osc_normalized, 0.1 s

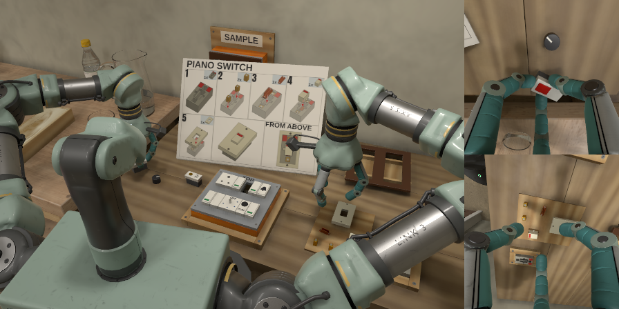R 378 -291 139, 0 -1 -100, 86 -51 0, 56, tips 0 -36 146, 31 18 147, -31 18 146. L 516 233 52, 0 1 -100, -95 -31 0, 21, tips 0 19 146, 15 -9 145, -16 -10 145. Base. Camera -273 -247 707, 78 21 -59, 23 -97 -4

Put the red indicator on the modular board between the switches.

[0.000, 0.000, 0.000, 0.000, 0.000, 0.000, 0.21, 0.000, 0.000, 0.000, 0.000, 0.000, 0.000, 0.000, 0.000, 0.000, -0.017, -0.126, 0.081, -0.003, -0.007, 0.061, 0.92, 0.000, 0.000, 0.000, 0.000, 0.000, 0.000, 0.000, 0.000, 0.000, 0.000, 0.000, 0.000]
